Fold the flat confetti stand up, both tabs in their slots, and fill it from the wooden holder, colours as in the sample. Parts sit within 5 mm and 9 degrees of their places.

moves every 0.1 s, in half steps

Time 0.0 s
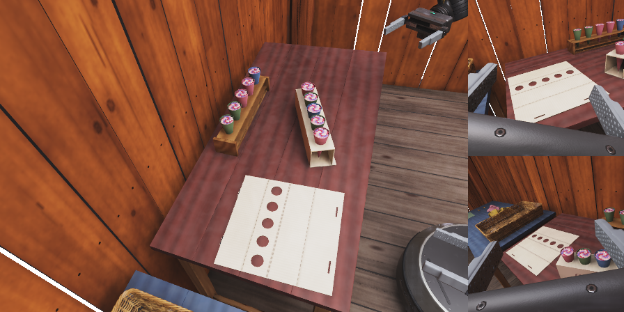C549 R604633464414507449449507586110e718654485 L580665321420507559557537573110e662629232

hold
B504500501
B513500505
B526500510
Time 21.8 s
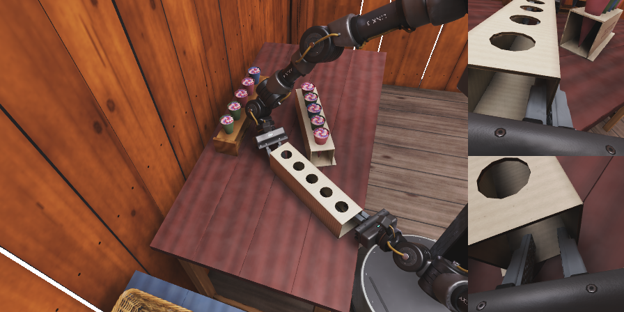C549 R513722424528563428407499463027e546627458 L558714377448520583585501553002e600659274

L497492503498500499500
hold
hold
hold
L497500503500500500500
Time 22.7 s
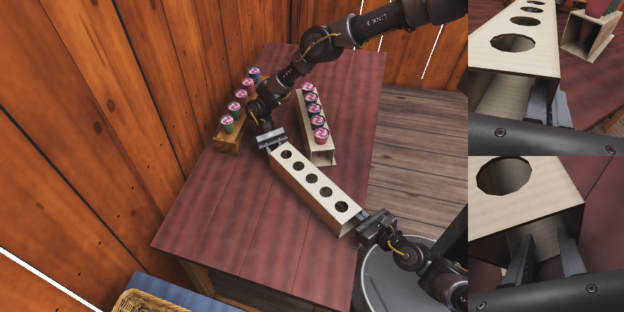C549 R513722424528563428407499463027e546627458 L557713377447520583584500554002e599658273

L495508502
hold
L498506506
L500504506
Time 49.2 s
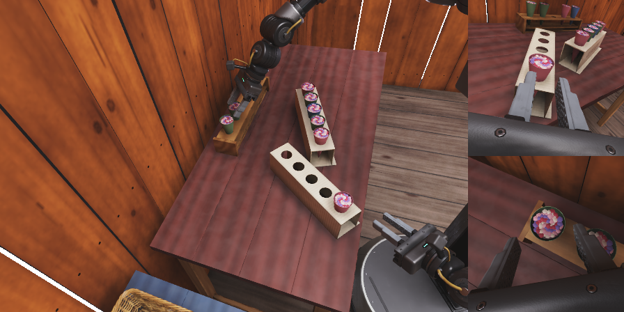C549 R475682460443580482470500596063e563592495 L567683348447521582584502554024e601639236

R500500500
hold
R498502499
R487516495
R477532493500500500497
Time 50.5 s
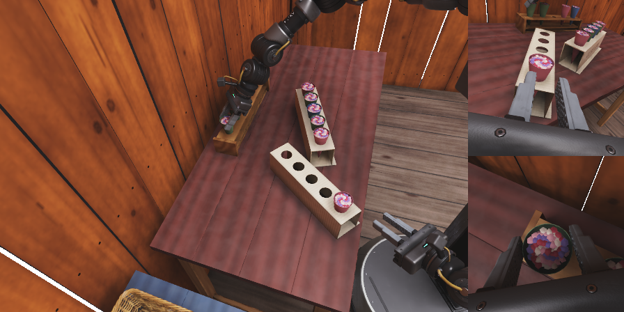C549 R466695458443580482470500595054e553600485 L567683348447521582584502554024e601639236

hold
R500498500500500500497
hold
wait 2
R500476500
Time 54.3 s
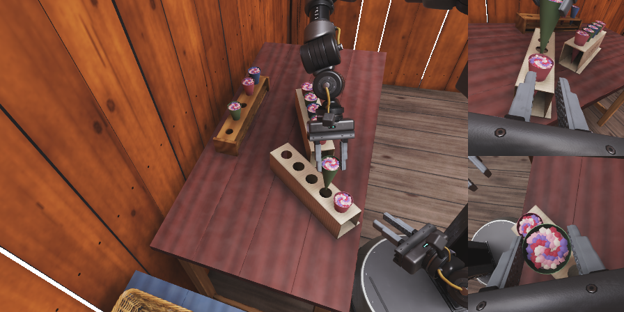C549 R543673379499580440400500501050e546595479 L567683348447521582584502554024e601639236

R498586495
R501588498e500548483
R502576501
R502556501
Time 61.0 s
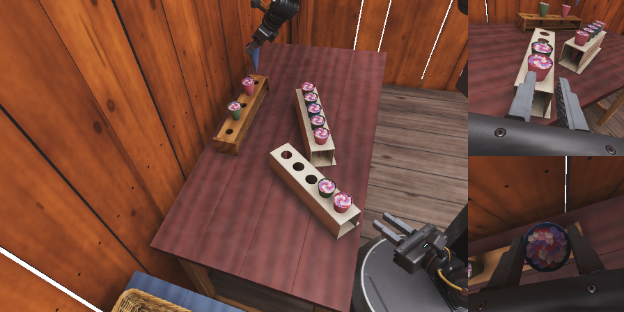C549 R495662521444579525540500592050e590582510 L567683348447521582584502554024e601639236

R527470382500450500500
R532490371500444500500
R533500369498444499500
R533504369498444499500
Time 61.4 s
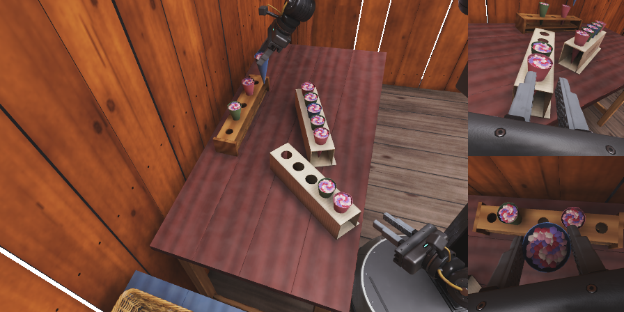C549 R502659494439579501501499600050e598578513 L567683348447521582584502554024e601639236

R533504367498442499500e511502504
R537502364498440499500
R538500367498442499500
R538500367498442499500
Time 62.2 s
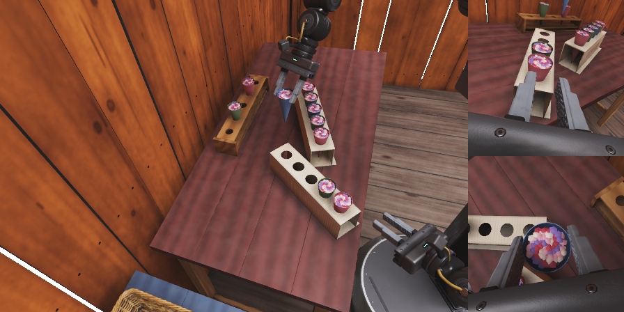C549 R519659437459579455425499566050e591582511 L567683348447521582584502554024e601639236

R543500371498444499500e429520474
R542500372498444499500e421518467
R541498374500442500500e410518456
R542502377501444498500
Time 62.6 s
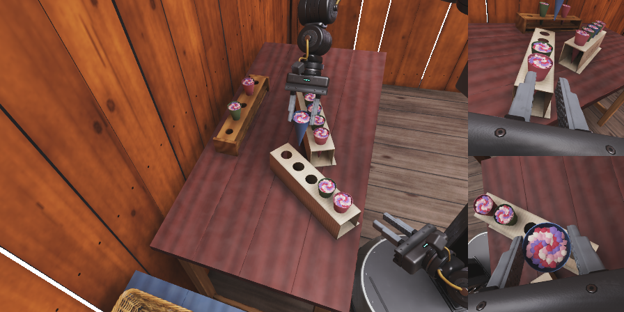C549 R528659410482579442404499529050e574586503 L567683348447521582584502554024e601639236

R540508382500448500500
R536520398498454499500
R522536438498472499500
R508546480500490500500
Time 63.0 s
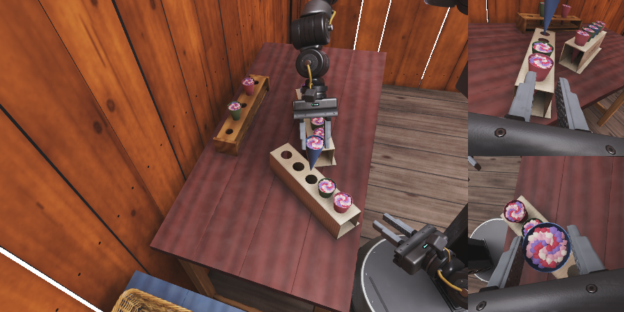C549 R534665392499579439400500502050e557593491 L567683348447521582584501554024e601639236

R502532501
R500512504
hold
hold
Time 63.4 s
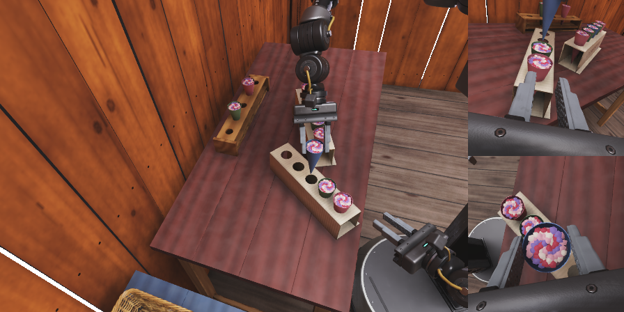C549 R534668393499579439400500502050e557595490 L567683348447521582584502554024e601639236

hold
hold
R500524500
R499550497
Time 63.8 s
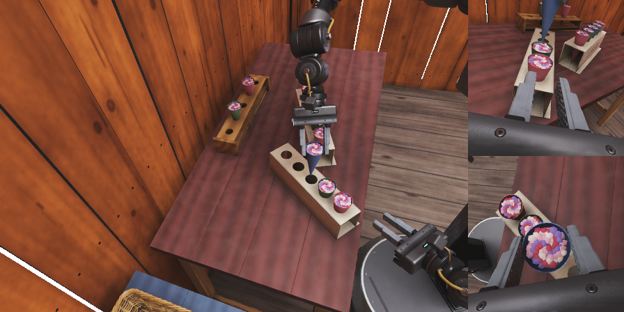C549 R534672392499579439400500502050e557596490 L567683348447521582584502554024e601639236

R497574497
R496586499e494538483
R500586500
R500576500500500500500
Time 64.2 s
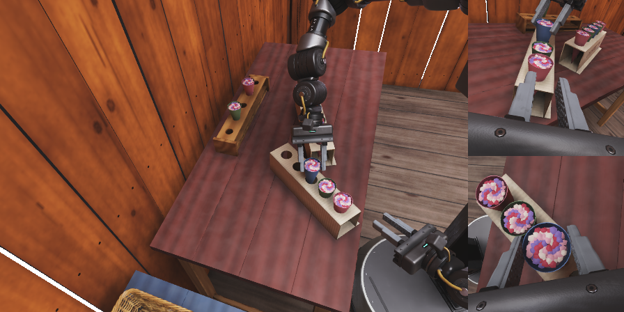C549 R534689392499579439400500502050e556604486 L567683348447521582584502554024e601639236

R502558501
R501536503
R500518500
R501506498500500500513
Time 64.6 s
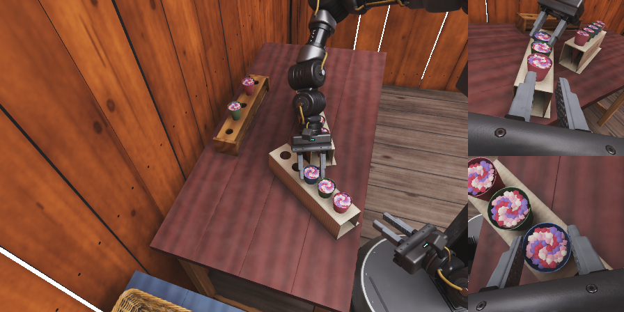C549 R534696392499579439400500502050e556609484 L567683348447521582584502554024e601639236

hold
hold
hold
hold
hold
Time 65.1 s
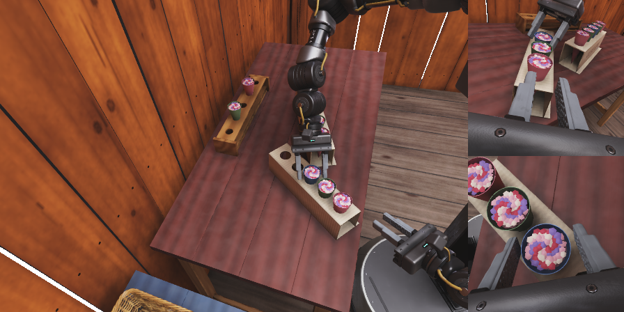C549 R534696392499579439400500502063e556609484 L567683348447521582584502554024e601639236

R500476506
R499452513
R496434520500504500500
R488428530500514500500
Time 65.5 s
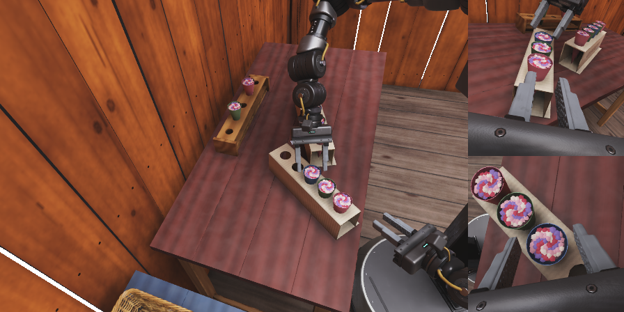C549 R533688394498579439400500503063e557604488 L567683348447521582584502554024e601639236

R468444554500534500500
R448472578500552500500
R436490591500562500500
R430500595500566500500
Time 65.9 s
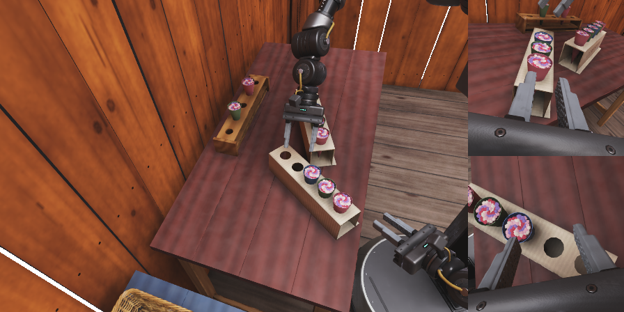C549 R523680410477579443407500537063e567597498 L567683348447521582584502554024e601639236

R433504594501566498500
R432504596501568498500
R433504598502568501500
R435504599502568501500e508488507
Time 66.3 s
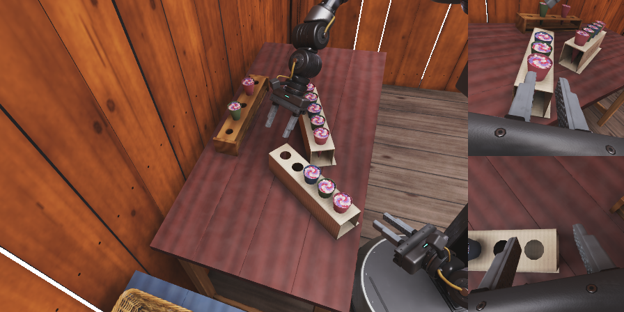C549 R509681430454580461436501577063e574595502 L567683348447521582584502554024e601639236

R435504599500568500500
R437502600500568500500
R439504599503568499500
R440504597503566499500
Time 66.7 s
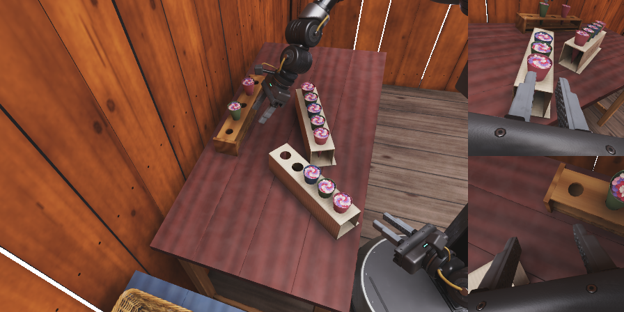C549 R495681452441580488482501598063e573594502 L567683348447521582584502554024e601639236

R443504596502564501500
R448502589502560501500
R461502571503548499500
R472500549501536498500
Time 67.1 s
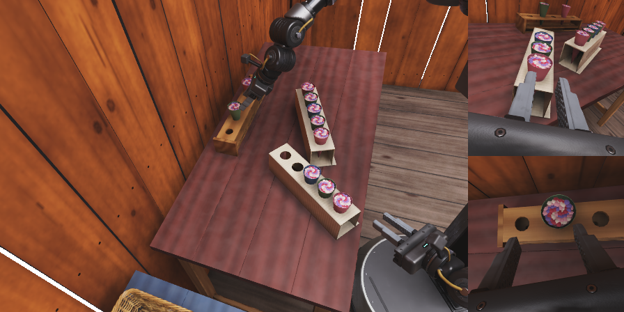C549 R484682471442580514525500597063e567596498 L567683348447521582584502554024e601639236

R486502525500518500500
hold
hold
hold
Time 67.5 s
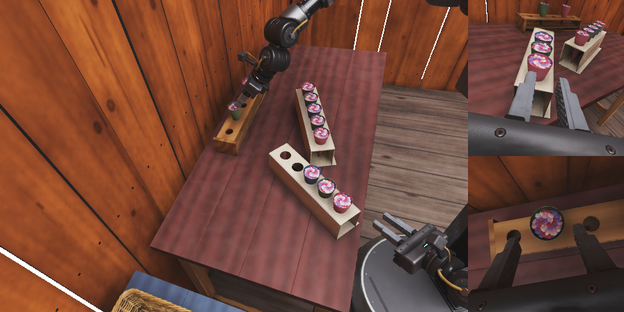C549 R482682474443580519532500595063e566597497 L567683348447521582584502554024e601639236

R488516504
R475534509501500498497
R468542511
R470542512
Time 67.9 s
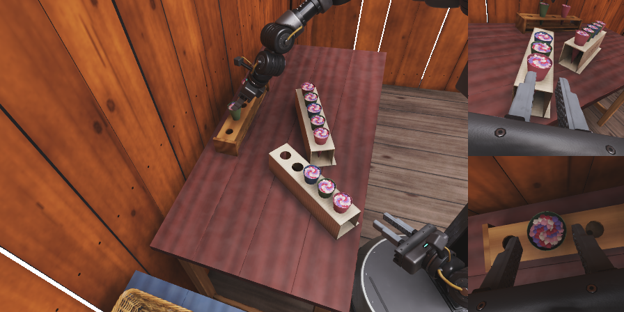C549 R477688476444581519532500595060e563600494 L567683348447521582584502554024e601639236

R473538509499500502497
R478532506
R488516504
R496504500
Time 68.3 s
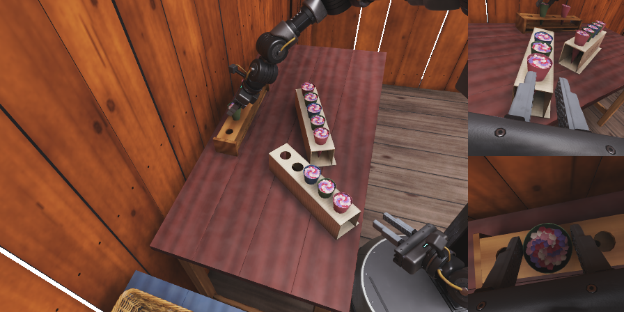C549 R473695477444580519532500595057e559605490 L567683348447521582584502554024e601639236

hold
R502500501500500500497
R502500501500500500496
hold
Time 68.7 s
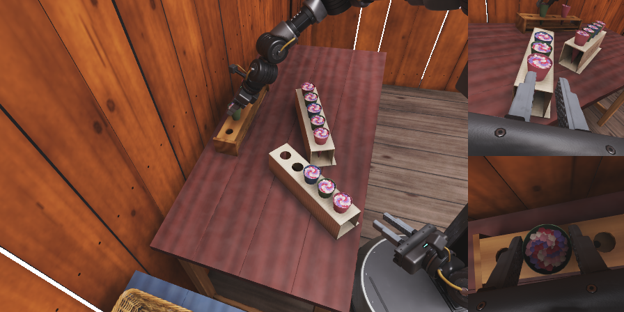C549 R473695477443580519532500595053e560605490 L567683348447521582584502554024e601639236

R500500500502500501497
hold
hold
hold
hold
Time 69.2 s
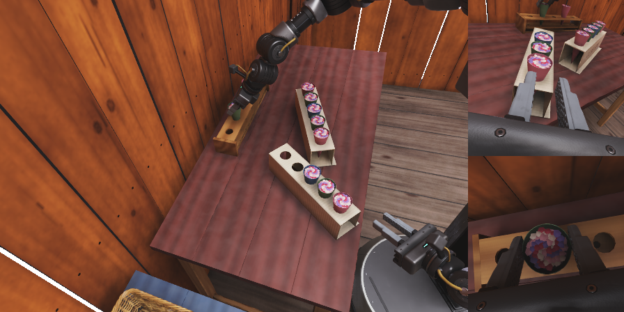C549 R473695477443580520532500595051e560605490 L567683348447521582584502554024e601639236

R500474500e500480506
R500444500
R500416500
R503402497
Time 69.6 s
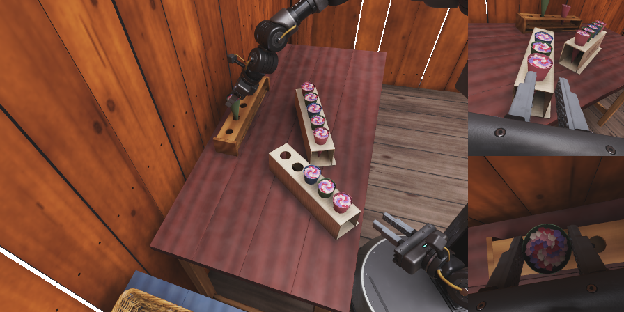C549 R473682477443580520532500595051e561599493 L567683348447521582584502554024e601639236

R505392493498496499500
R512398481499486497500
R527416453501466498500
R547440426500446500500
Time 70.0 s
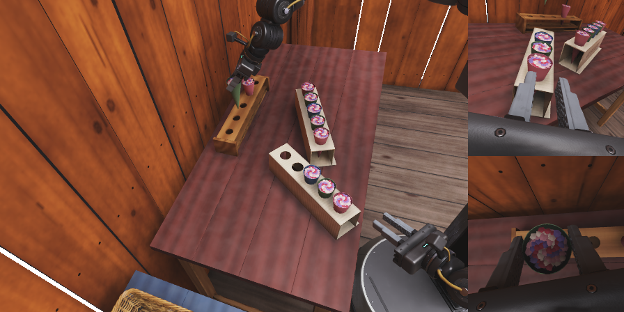C549 R477662470441580509515500599051e566590498 L567683348447521582584502554024e601639236

R559466410500434500500
R564486403500430500500
R566498397498426499500
R568502398498426499500
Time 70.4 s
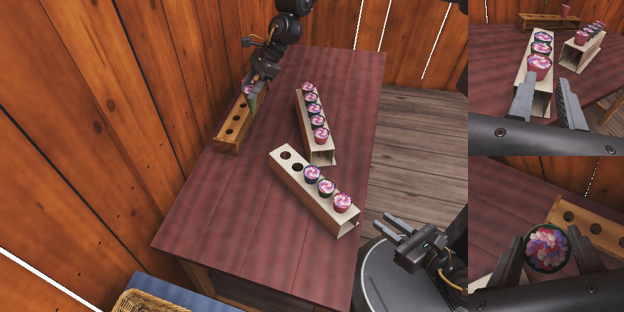C549 R491659449444580479464500593051e575587504 L567683348447521582584502554024e601639236

R569502401498426499500
R571502401500426500500
R571500401500426500500e489498496
R574500400498426499500
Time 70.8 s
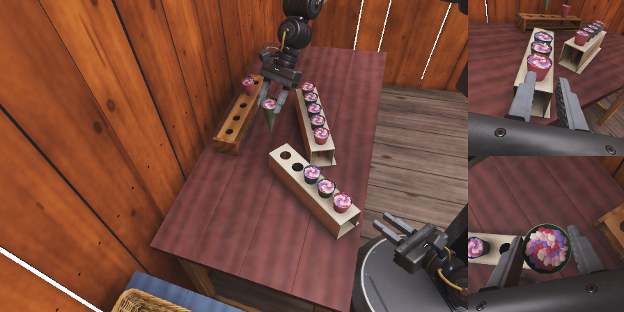C549 R507659429463580454421499561051e575587504 L567683348447521582584502554024e601639236

R575500403498426499500
R574502406498428499500
R569508413498430499500
R562520424501438498500
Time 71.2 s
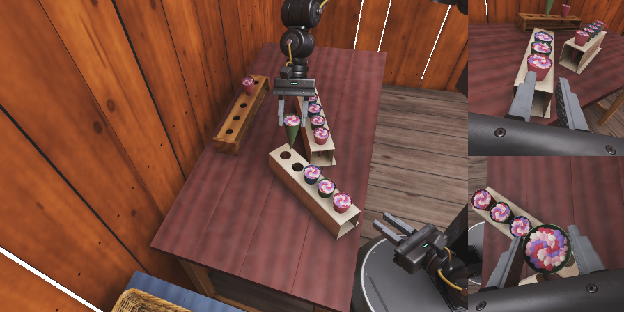C549 R522661410492580441401499513051e567589499 L567683348447521582584502554024e601639236

R541538452501462498500
R516548482500486500500
R503532499
R501510503
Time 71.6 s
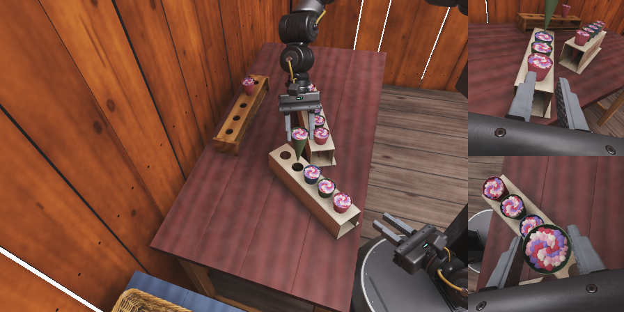C549 R526668405498580441400499502051e562594495 L567683348447521582584502554024e601639236

hold
hold
hold
hold
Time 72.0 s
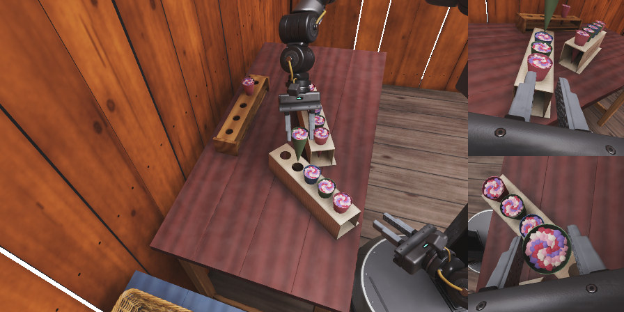C549 R526668405498580441400499502051e562594495 L567683348447521582584502554024e601639236

R498524499
R497550497e488518487
R498572495e486530481
R497584497e487536480
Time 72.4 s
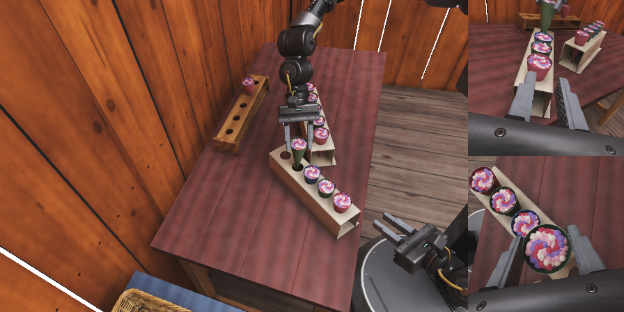C549 R525680405499580441400500502051e560597492 L567683348447521582584502554024e601639236

R498586499
R500576500500500500500
R502558501
R501538503
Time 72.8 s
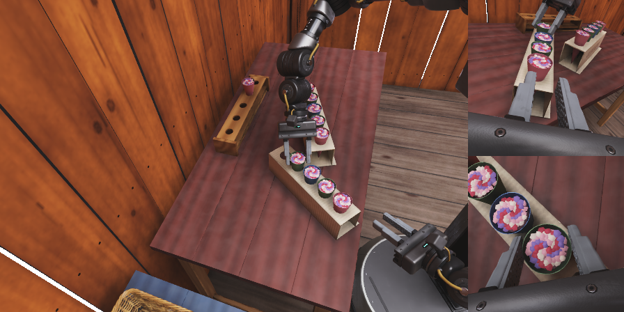C549 R525695405499580440400500502051e558605488 L567683348447521582584502554024e601639236

R500518500
R500504500500500500512
hold
hold
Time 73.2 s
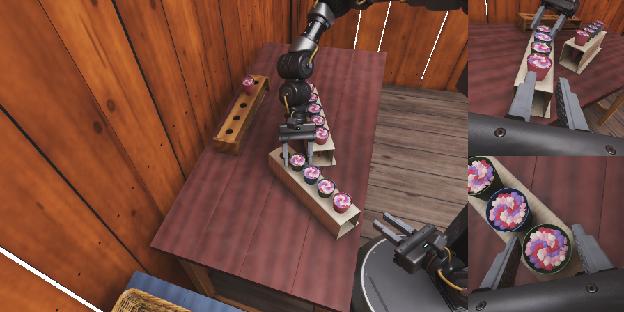C549 R525696405499580440400500502063e558606488 L567683348447521582584502554024e601639236

hold
hold
hold
R500474504
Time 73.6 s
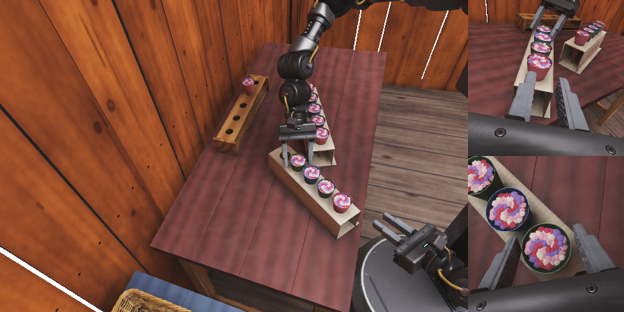C549 R525696405499580440400500502063e558606488 L567683348447521582584502554024e601639236

R500446511500502500500
R496428526500508500500
R491426544500518500500
R478450573500540500500
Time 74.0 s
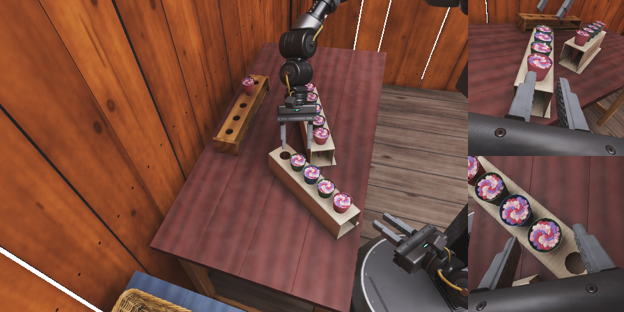C549 R524683410495580441400500509063e563598495 L567683348447521582584502554024e601639236

R463478599499560502500
R459496615499570502500
R457502619500574500500
R460504618500572500500
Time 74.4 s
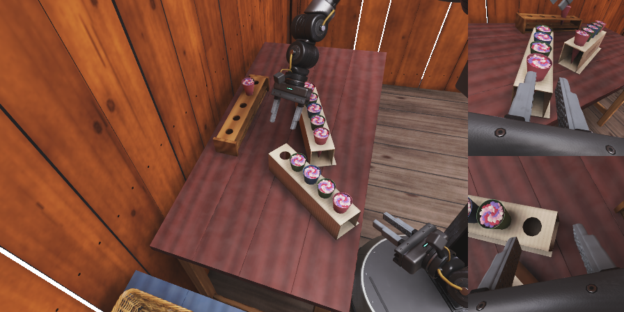C549 R514680437464580453420500560063e578592505 L567683348447521582584502554024e601639236

R459504619499572502500
R460504622499574502500
R462504623500574500500
R465504622500572500500
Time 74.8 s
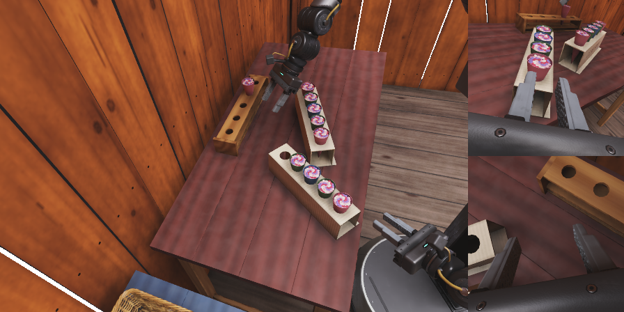C549 R506681463444580478463500593063e586588508 L567683348447521582584502554024e601639236

R465502622501572503500
R466504624502574501500
R467504622500574500500
R469504617500570500500
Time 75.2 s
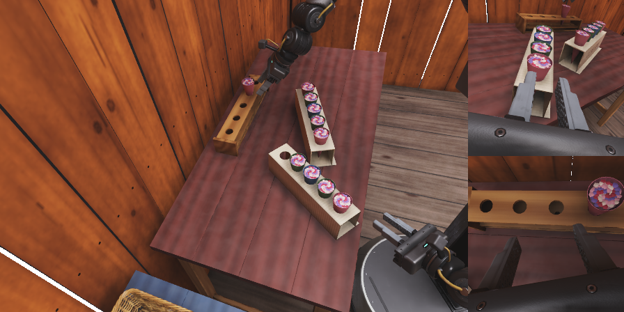C549 R499682490441580510517501599063e586588508 L567683348447521582584502554024e601639236

R473502612502566501500
R479502591502554501500e467512485
R486502561500538500500
R492500531500520500500
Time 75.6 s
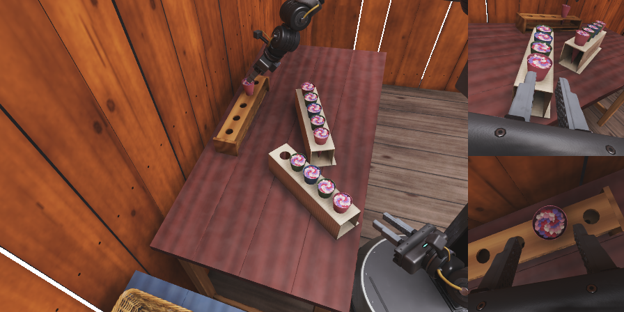C549 R495682508448580530551501586063e581590506 L567683348447521582584502554024e601639236

R500500506501506498500
hold
hold
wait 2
R498500499
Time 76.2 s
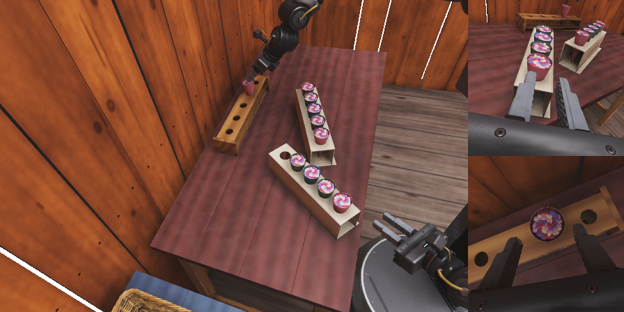C549 R495682508448580531551500586063e580591506 L567683348447521582584502554024e601639236

hold
hold
hold
R489518506
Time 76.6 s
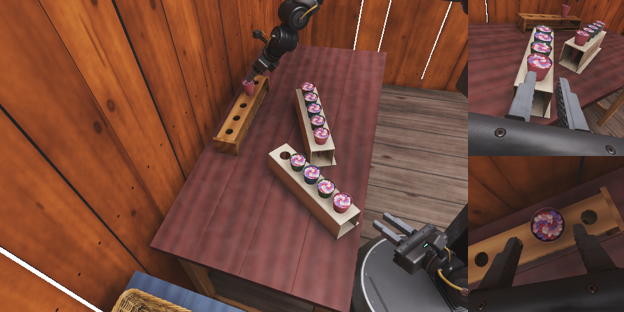C549 R494683508448580531551500586063e580591506 L567683348447521582584502554024e601639236

R478534513500500500497
R473544515
R473542515
R477538515502500501497
